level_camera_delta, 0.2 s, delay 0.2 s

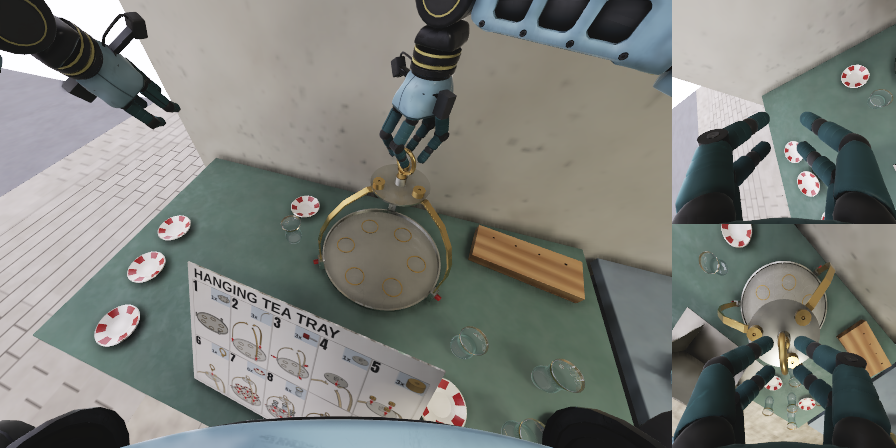R 130 276 377, -1 100 1, 92 0 39, 20, tips 19 -18 131, 19 18 131, -19 18 131, -19 -18 131. L -327 225 450, 0 77 64, 71 45 -54, 31, tips 19 24 131, 19 -23 131, -19 -23 131, -19 23 131. Base. Head 0 52. Camera 634, 0 79 61, 100 0 0

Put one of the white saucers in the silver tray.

R505463503502501500501t500500500i500500500m500500500r500500500 L498500500500500500577t500537500i500461500m500461500r500539500 B500500500
